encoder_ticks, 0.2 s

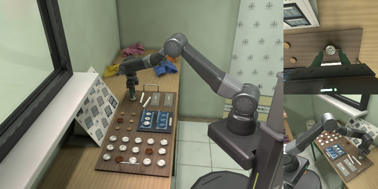R joints -37 65 47 0 68 -18, 646 363 55, 0 0 -100, 82 -57 0, 52. Torso joints 434. Base. Camera -664 884 938, 77 -35 -53, -44 -90 -5
1625,2788,2582,2049,2820,1844,52,434,0,0,2048

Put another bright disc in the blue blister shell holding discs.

1625,2797,2584,2049,2809,1845,52,434,0,0,2048
